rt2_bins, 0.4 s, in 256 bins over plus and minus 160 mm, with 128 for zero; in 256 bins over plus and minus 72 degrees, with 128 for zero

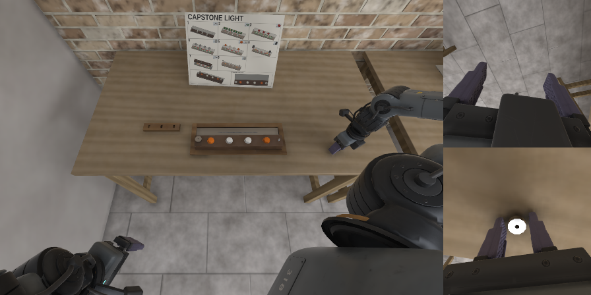R 42 -627 855, -1 -1 -100, -46 -89 1, 37. L 340 121 1077, 0 0 -100, 20 -98 0, 94. Base. Head -52 63. Camera 199 -50 1563, 28 -36 -89, -79 -62 0

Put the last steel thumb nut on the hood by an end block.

0 128 128 128 128 128 128 254 128 128 128 128 128 128 0 128 128 128 128 128
